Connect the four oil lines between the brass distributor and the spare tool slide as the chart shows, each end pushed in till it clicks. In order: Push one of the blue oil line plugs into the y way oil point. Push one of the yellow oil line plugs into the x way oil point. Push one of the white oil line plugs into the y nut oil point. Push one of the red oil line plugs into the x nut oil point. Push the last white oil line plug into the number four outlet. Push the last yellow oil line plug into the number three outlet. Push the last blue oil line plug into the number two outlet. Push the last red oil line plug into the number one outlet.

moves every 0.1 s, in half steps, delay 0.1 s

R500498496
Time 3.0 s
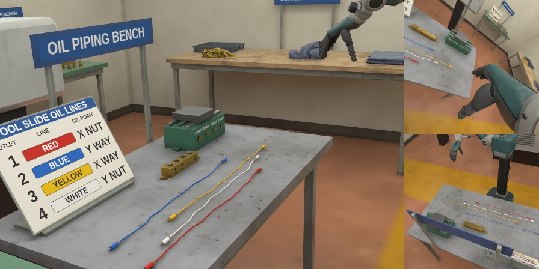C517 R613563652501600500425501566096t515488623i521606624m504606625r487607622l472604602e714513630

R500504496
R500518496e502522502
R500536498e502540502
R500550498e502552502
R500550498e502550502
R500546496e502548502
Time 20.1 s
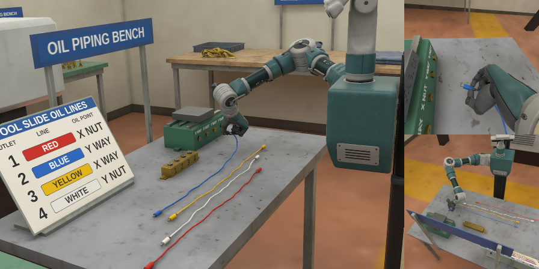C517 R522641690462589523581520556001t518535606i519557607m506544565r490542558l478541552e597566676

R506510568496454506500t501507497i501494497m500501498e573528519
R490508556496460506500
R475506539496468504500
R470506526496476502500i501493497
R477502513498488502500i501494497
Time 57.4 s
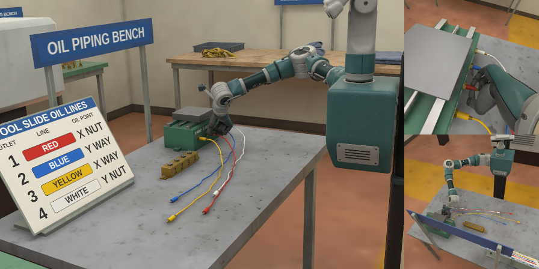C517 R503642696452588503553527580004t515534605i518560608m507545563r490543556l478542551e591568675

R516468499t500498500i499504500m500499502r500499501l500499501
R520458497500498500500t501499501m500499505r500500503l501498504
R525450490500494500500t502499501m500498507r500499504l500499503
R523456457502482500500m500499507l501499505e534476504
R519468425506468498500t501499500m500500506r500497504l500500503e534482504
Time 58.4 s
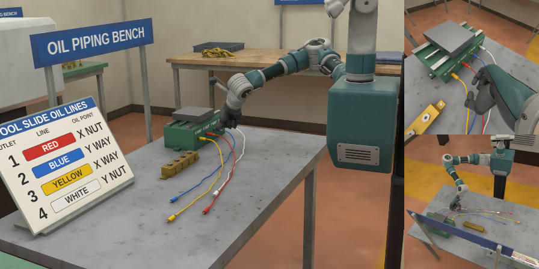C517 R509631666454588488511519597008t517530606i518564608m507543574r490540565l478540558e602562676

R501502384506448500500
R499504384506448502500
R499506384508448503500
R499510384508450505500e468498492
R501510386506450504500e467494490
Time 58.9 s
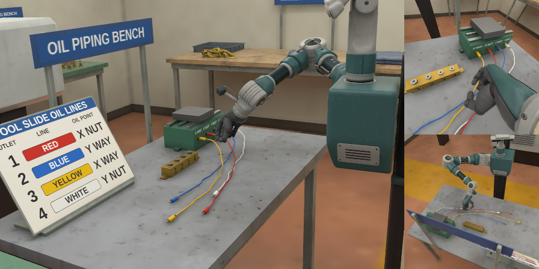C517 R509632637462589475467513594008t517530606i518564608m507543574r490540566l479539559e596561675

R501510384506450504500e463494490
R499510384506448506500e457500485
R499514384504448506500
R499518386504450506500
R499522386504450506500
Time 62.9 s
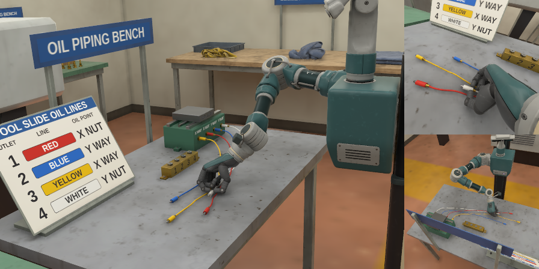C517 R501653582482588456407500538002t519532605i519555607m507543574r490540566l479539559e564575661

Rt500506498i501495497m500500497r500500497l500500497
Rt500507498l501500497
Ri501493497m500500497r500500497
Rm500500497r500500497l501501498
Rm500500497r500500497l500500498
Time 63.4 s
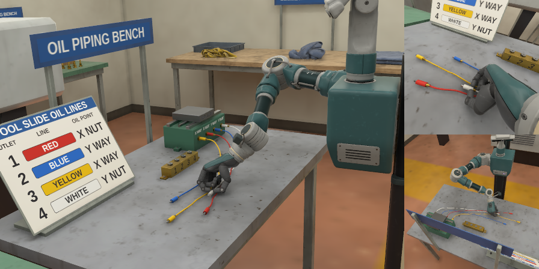C517 R501653582482588456407500537001t519534606i519556607m507544569r490540562l479540556e564575661

Rm500500497r500500497l500500498
Rm500500497r500500497l500500498
R504508496
R504500496m500500497r500501498l500501498e498492498
R504492498502500498500
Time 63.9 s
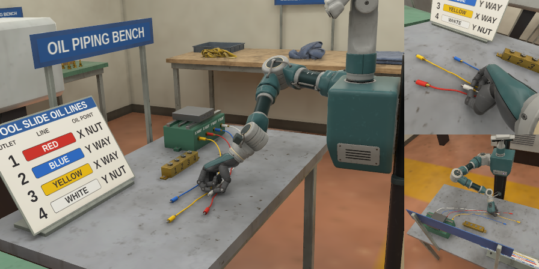C517 R501652582482588456407500537001t519534606i519556607m507544565r491540558l479540552e564574661

R502484502504500498500
R497476510508498499500t499507497i501493497m500501499r499501499l500501499
R492464532522496495500
R484452555535494490500
R479444571547494487500r500502499
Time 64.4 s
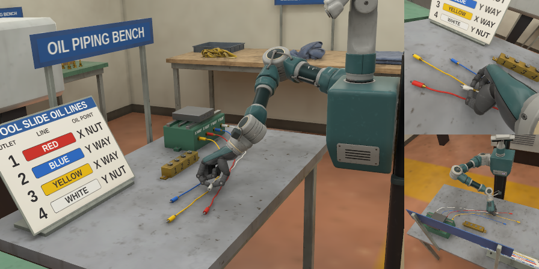C517 R500646589487594468406498535001t518534606i518556608m507545563r490541556l478542551e564562659

R477442577551492485500e508398464
R477442579553492483500e510422471
R479444579553492483500e509450481
R479450579553492485500e503468482
R479460579553492487500e497474480
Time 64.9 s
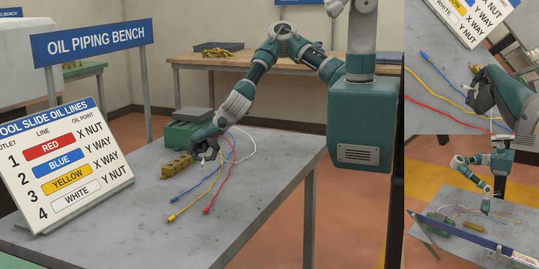C517 R495632610500599511404497527001t518534606i519556608m507545563r490543556l478542551e567544652

R477472581555492489500e491494487
R477482581555492489500e486516497
R477492583555492491500e484530505
R477494583555492493500e482534505
R477494581555492493500e482528501
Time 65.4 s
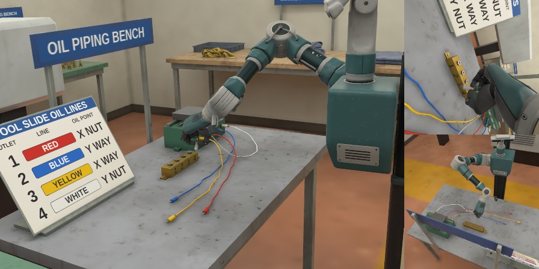C517 R489628634506583555402495518001t518534606i519556608m507545563r490543556l478542551e564546652

R477496581555492493500e484534503
R479500579555492493500e482530499
R481508575551492493500
R487520549540494497500
R494532524528496498500
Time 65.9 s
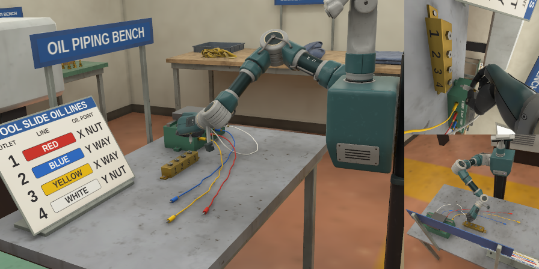C517 R484628654506552585401495510001t518534606i519555608m507545563r490543556l478542551e559553650

R498524504514496499500
R500508500
hold
hold
hold
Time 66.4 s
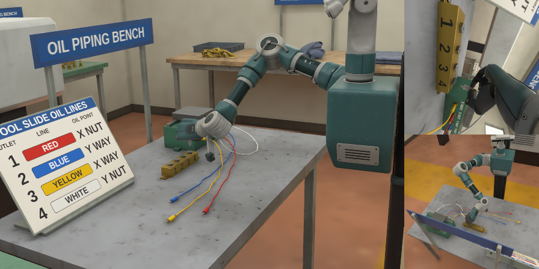C517 R484631655504547588400495508001t517534607i519555608m507545563r490543556l478542551e557555649

R496506496500502498500
R494514494498502496500
R494518494498502494500
R496514494498502494500t501507496
R498512496
R498510496
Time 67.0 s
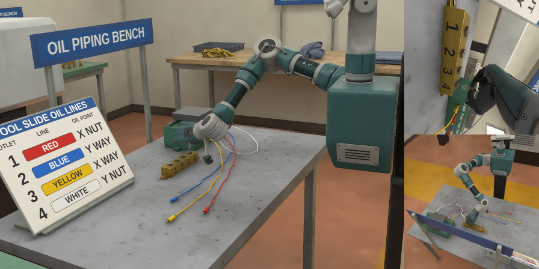C517 R482634654508548588400499509001t518534607i519555608m507545563r490543556l478542551e554557647

R500510496
R502508496
hold
hold
R500504498
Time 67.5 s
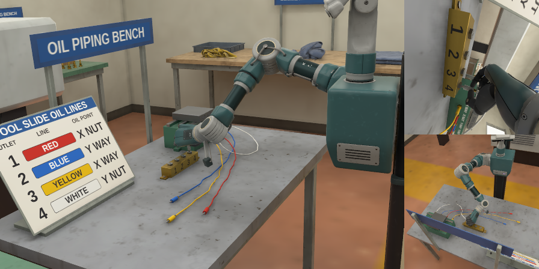C517 R482636654508548588400499509001t517534606i518556608m507545563r490543556l478542551e554558647

hold
hold
R502508498
R504512498t503512494i503488492m500500501r500500501l500500501
R504514498t504519489i504482487
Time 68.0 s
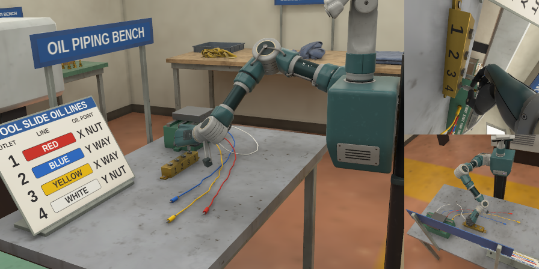C517 R482636654508548588400499509001t517535606i518556609m507545563r490543556l478542551e554559647

R504516496t505521487i505480485
R504518496t505522487i505479484
R504520496m500500499r500500499l500500499
R504522498
R504522498
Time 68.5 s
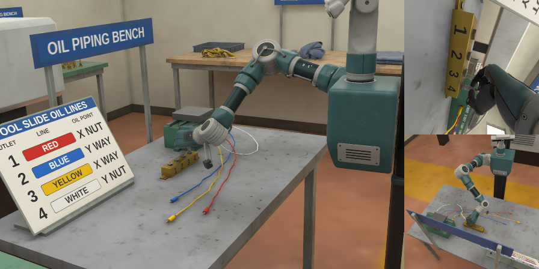C517 R483638654508548588400499510000t516535606i518556609m507545563r490543556l478542551e553560647

hold
hold
R502514498t503511495i502488493
R502512498t501500500i500499500
R502506498t501499500i498501500
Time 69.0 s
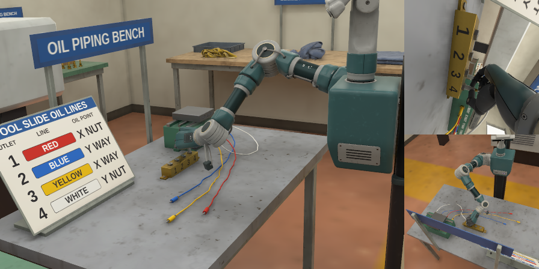C517 R482639654508548588400498509000t515535606i523556609m507545563r490543556l478542551e553560647

R502498500t501498500i495502500
R502490498t500497501i498503500
R500488494t500497501i499503500
R499490482t500495500i499506499m500499504r500500503l501499503
R498490474t501498500m500498507r500499503
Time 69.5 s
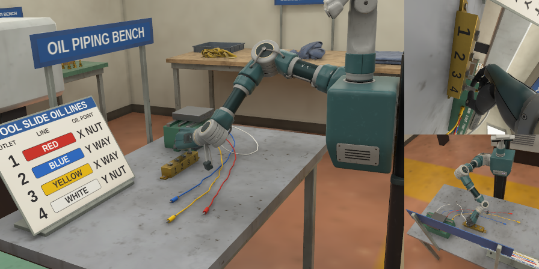C517 R482638654508548587400499509006t516531607i518560609m507545563r490543556l478542551e553559646

R498488468t501500500i500503499m500498507r500498507l501498506
R498484464m499500506r500499504l500499504
R499478452498500500500m499501504r500500504l500500503e491500487
R498474440494502500500m500501503r500500502l500500502e492510494
R497474424482504503500r500500502e492510494
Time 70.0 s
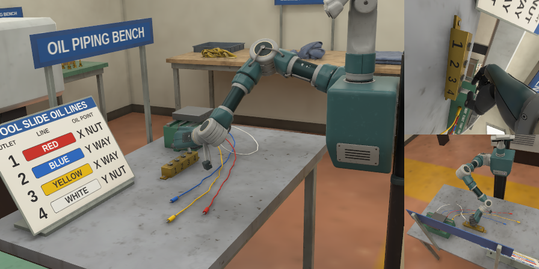C517 R482634644508549587400499509008t517530607i518564608m506543573r490541563l478540557e551559643

R496478410470508506500r500500502e491508489
R499482398459512507500l501500501
R501488394453514507500r500499501
R499490394449514509500
R499492394449512509500
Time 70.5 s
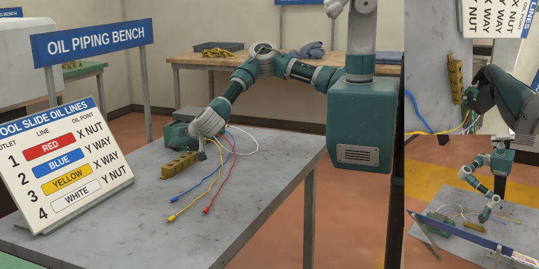C517 R481631620511573567402498518008t517530607i518564608m507543574r490540566l479539559e548560640

R499496394449512511500
R501500394449514511500
R501504396451514513500
R501508396451514515500
R501512394453512517500
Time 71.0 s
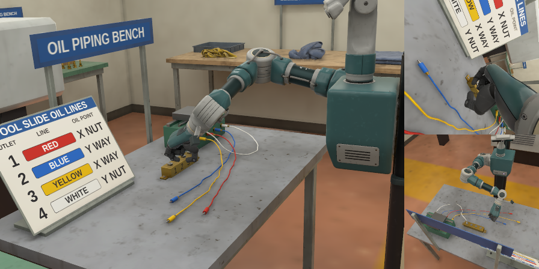C517 R480631592508595529405499530008t517530607i518564608m507543574r490540566l479539559e545566638

R501514394453512517500
R501516396453512519500
R501520396453514519500
R501524396453512521500
R501528398455512521500
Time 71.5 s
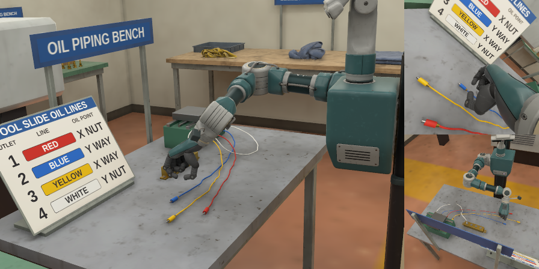C517 R479636565493599488409499542008t517530607i518564608m507543574r490540566l479539559e541578633

R501532398457512521500
R500532404459512521500
R502520436473508514500e493540478
R504508474
hold
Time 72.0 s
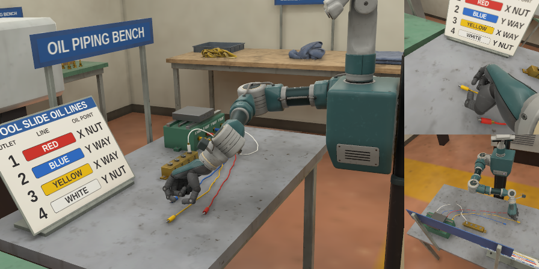C517 R478642543476588460413500550008t517530607i518564608m507543574r490540566l479539559e539589627

hold
hold
hold
R490516499
R480532499
R478542499498500500500
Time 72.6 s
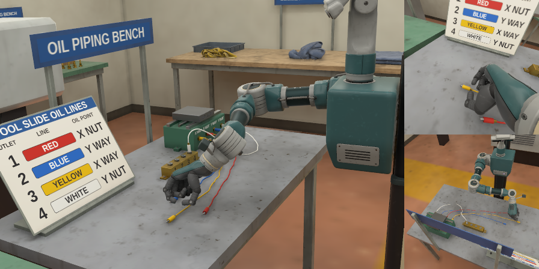C517 R477644543476588460413500550008t517530607i518564608m507543574r490540566l479539559e539591626

R482536497
R490530499
R494522500
R500520500
R500518498
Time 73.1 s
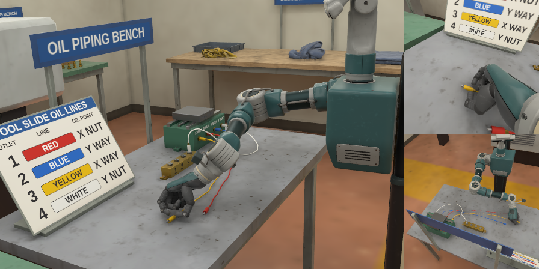C517 R474652543476588459413500550008t517530607i518564608m507543574r490540566l479539559e539596625

R502512498
hold
hold
Rt500502500i500497500
Rt500504500i500495500
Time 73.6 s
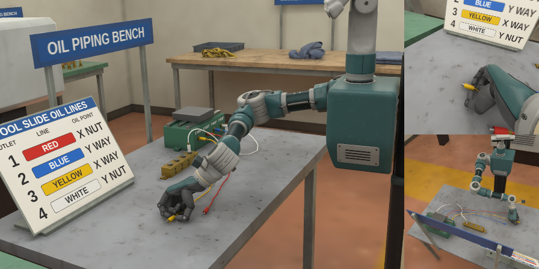C517 R474653542476588459413500550007t518531606i518563608m507543574r490540566l479539559e539596625

hold
Ri501495500
Rt499502500i500495500
Rt499498500i500500501
Rt500501499i501498499
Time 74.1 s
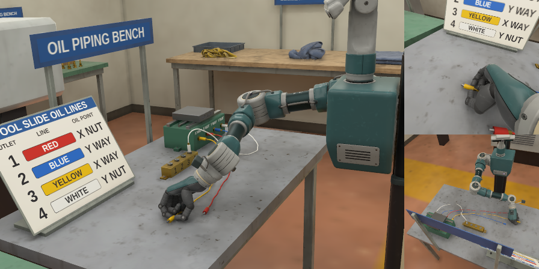C517 R474653543476588459413500550001t518534606i518558608m507543574r490540566l479539559e539596625

Rt500504498i501496497m500500497r500500497l500500498
Rt500507498i501493497
Rt500506498m500500497r500500497l500500497
Rm500500497r500500497
Rm500500497r500500497l501501498
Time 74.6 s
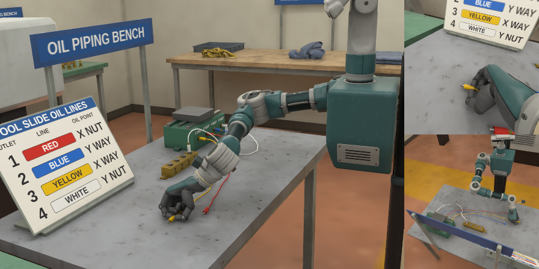C517 R474653542476588459413500550000t518535605i519556607m507544570r490540562l479540556e539596624

Rm500500497r500500497l501501498
Rm500500497r500500497l500501498
R500498500
R500488500m500500497r499501498l500500498
R502480502502500500500
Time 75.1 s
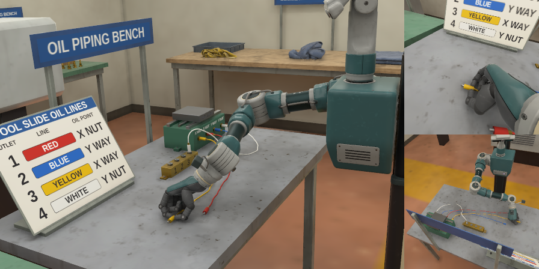C517 R474653543477588459413500550000t518535606i519557607m507544565r490540558l479541553e539596625

R503476508504500498500t501504498i501496498m500501498l500501498
R502474528512498495500t500502499i500498499r500502499
R500464558525494490500m500501501r500502500l500501500
R501454582535490484500i500497498l500500501
R504450594541490483500m500500502r500500501
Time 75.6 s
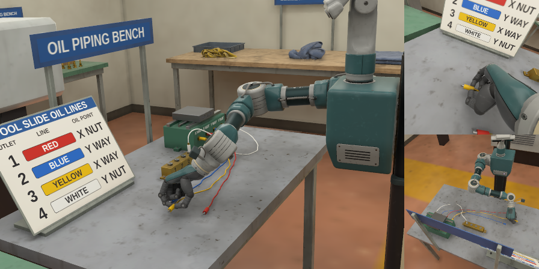C517 R474645554484595472412499547001t518535606i518557608m507545564r490542557l478542552e539585629

R504450600543490481500l501499501
R504452600543488481500t501504498i501496498m500500499l501500500
R502454600543488481500t501505498i501495498r500501499l500500499
R504454600543488483500t500502499i500497499
R504460600545490483500m500500501
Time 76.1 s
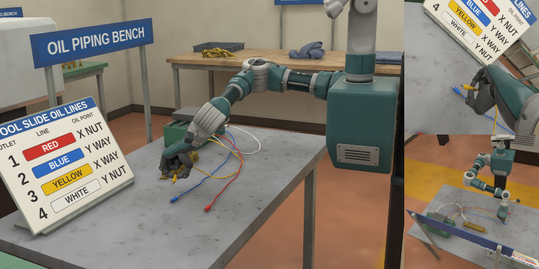C517 R475633581500600508407497537001t518535606i518557608m507545564r490543557l478541552e544568636

R503470602547490485500r500499501l501500501
R501482604547488487500
R501488608549488489500
R503494608549488491500t501503499
R505496607549490491500i501496498
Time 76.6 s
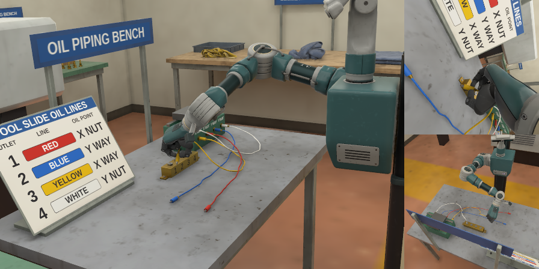C517 R476628609508588547403495525001t518535606i518557608m507545565r490542558l479541553e548559640

R505498609549490491500i500497498
R503498608549488491500t500503499
R503500606549488491500
R503506602549488491500m500500501l500499501
R503516580543490493500
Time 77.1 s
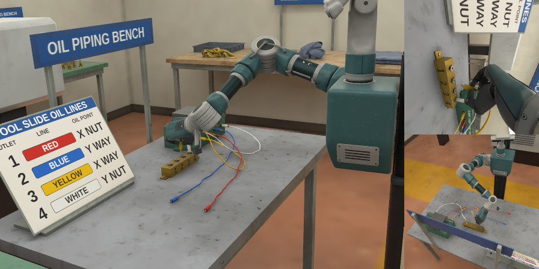C517 R477628639508560579401495514001t518534606i519557608m507545565r490542558l479541553e552556643

R503528548530492496500
R503530518518496497500
hold
R500504498
hold
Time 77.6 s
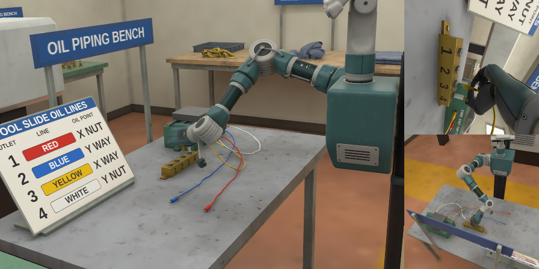C517 R477632646506548588401496509001t518534606i519557608m507545566r490542558l478540553e550559642

hold
R500506494500498498500
R502514494e498516504
R502516494500498498500e498520506
R502512498e501524512
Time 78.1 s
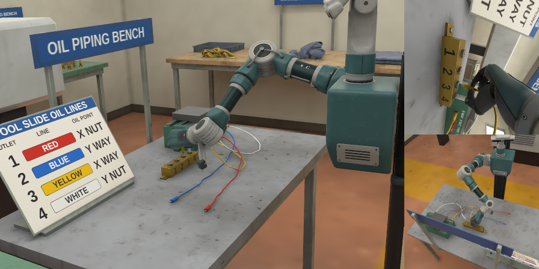C517 R477635645506548588400497508001t518534606i519557608m507545566r490542558l478540553e550561643

R502510496500500498500e501522510
R502510496e501524510
hold
Ri501497499
Rt501504498i501496498m500500499l500501499
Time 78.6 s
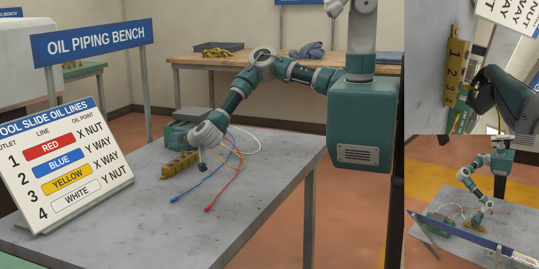C517 R477636645506548588400498508001t517535606i519557607m507545566r490542558l478540553e550564645

Rt501505498m500500498r500501499
Ri501495498r500501498l500501498
R502504500t502511495i502490495r500500499l501500499
R502508500t503518490i503484489
R504512498t503520487i503481486
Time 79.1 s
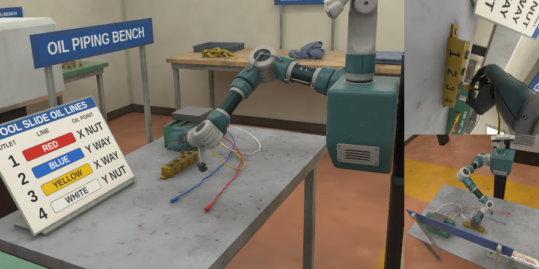C517 R477636645506547588400498508000t517536605i520557608m507545564r490542557l479541552e550565645

R504516498t503521487i503480485m500500499r499501499
R504518498i504480486l500501499
R504518498
R504520498t505520488
R506524500
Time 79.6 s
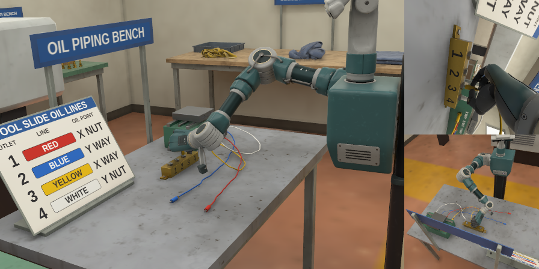C517 R478638645506547588400497508000t515537605i518557608m507545563r490543556l478542551e550566645

R506524500
hold
R504516498
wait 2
R504512498t503510495i502489494
R502510498t501500500i500499500
R502506498t500499500i500501500
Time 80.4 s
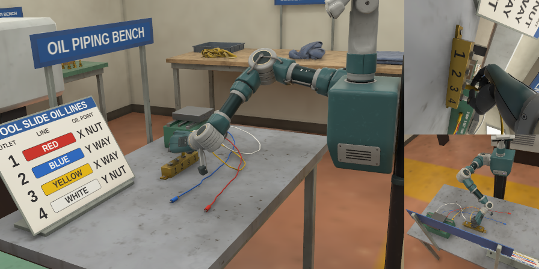C517 R478639645506548588400497508000t515536605i518557608m507545563r490543556l478542551e550566645

R502500496t501498500i500502500
R502492494t500498501i500502500
R501490490t500497502i500503500
R499490480t500496500i500504499
R498490470t501498500m500499504r500499502l500499501e494512496
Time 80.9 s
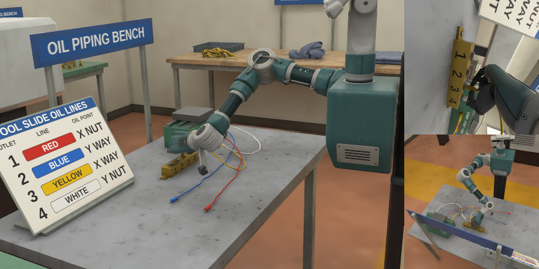C517 R478638644506548588400498508005t515533606i518561608m507545563r490543556l478542551e549566644

R499486460i499502500m500499507r500500504l501498505e494522498
R499482456498502500500t501499500m500499507r500499504l500499503e492516494
R497474448494502502500t501499500m499500506r501497504l501498505
R498470436486504503500r500498504l500499504
R501472426468510506500r500499505l501499504
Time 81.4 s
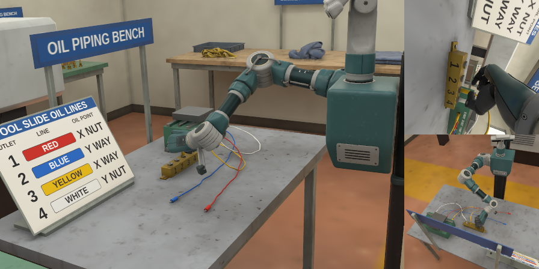C517 R477634634507550586400498509008t517530606i518564608m506543572r490540562l479539556e547567641

R505478420449516509500m500500502
R507484422441520510500t501500500
R507488424439520510500
R505492426439520512500
R507498426441520516500e509516517
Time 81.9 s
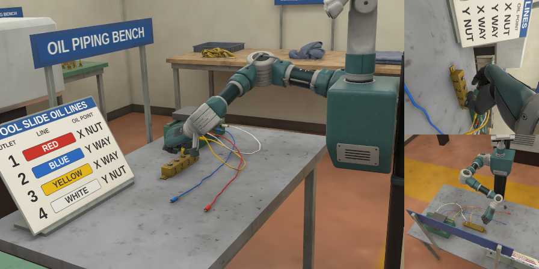C517 R478631613512583554403497525008t518530606i518564608m506543574r490540566l479539559e548569643

R507506424441518518500
R507510424443518520500
R507514426442520522500
R507518424444520525500
R507526424444518527500
